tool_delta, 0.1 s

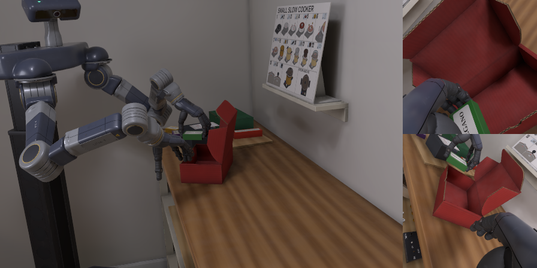R -119 435 1179, 10 98 15, 55 -18 82, 96, tips 15 -12 123, 21 105 124, 4 106 125, -13 107 122, -28 104 102. L -56 432 1500, 0 100 1, -97 0 24, 70, tips 16 -2 124, 21 -87 125, 4 -88 125, -13 -88 122, -26 -81 111. Base. Camera 1421, -2 28 96, 100 6 0

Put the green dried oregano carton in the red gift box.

R500500500500500500500t500501500i500500500m500500500r500500500l500500500 L554488503500500500485t500489501i500506500m500503500r500502500l499496498 B500500500
